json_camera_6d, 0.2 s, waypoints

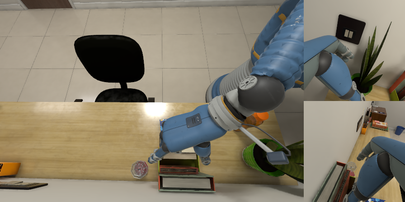R 90 200 479, 2 72 70, -100 -1 4, 110, tips 26 -18 196, 27 167 197, 11 70 120, -19 65 107. L 601 20 465, -64 58 51, -39 -81 44, 154, tips 26 17 196, 37 -167 199, 7 -168 200, -22 -169 194. Camera 807, -3 -38 -92
{"right": {"position": [0.090, 0.200, 0.479], "rotation": [-0.033, 0.697, -0.716, -0.999, -0.009, 0.038], "gripper": 0.110, "thumb": [0.026, -0.018, 0.196], "index": [0.027, 0.167, 0.197], "middle": [0.011, 0.070, 0.120], "ring": [-0.019, 0.065, 0.107]}, "left": {"position": [0.601, 0.020, 0.465], "rotation": [-0.666, -0.085, -0.741, -0.385, -0.811, 0.440], "gripper": 0.154, "thumb": [0.026, 0.017, 0.196], "index": [0.037, -0.167, 0.199], "middle": [0.007, -0.168, 0.200], "ring": [-0.022, -0.169, 0.194]}}

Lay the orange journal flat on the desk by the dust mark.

{"right": {"position": [0.101, 0.258, 0.524], "rotation": [-0.040, 0.687, -0.726, -0.999, -0.020, 0.036], "gripper": 0.110, "thumb": [0.026, -0.017, 0.196], "index": [0.027, 0.167, 0.197], "middle": [0.011, 0.070, 0.120], "ring": [-0.018, 0.065, 0.108]}, "left": {"position": [0.601, 0.020, 0.465], "rotation": [-0.666, -0.086, -0.741, -0.385, -0.811, 0.440], "gripper": 0.154, "thumb": [0.026, 0.017, 0.196], "index": [0.037, -0.167, 0.199], "middle": [0.007, -0.168, 0.200], "ring": [-0.022, -0.169, 0.194]}}
